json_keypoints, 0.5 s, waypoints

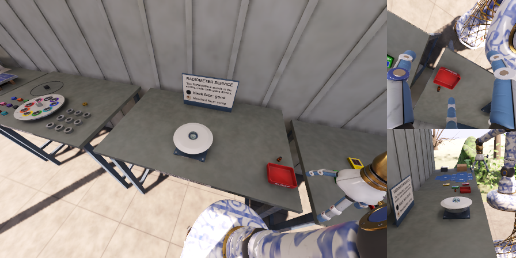R 268 -212 193, 0 0 -100, 0 100 0, 142, tips 0 -82 147, 71 41 147, -71 41 147. Base. Head 17 48. Camera 15 173 673, 64 19 -74, 29 -96 0
{"arm": {"points": [267.7, -212.1, 313.1, 267.7, -293.2, 193.2, 267.8, -131.1, 193.1], "thumb": [0.0, -81.8, 146.7], "index": [70.7, 40.8, 146.7], "middle": [-70.7, 40.8, 146.7]}, "base": [0.0, 0.0, 0.000], "head": [0.289, 0.839]}

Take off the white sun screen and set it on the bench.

{"arm": {"points": [332.6, -126.2, 312.7, 342.4, -192.2, 192.9, 322.5, -61.1, 192.4], "thumb": [0.0, -65.6, 146.9], "index": [52.9, 30.6, 147.1], "middle": [-52.9, 30.6, 147.1]}, "base": [0.3, 0.1, 0.001], "head": [0.287, 0.839]}
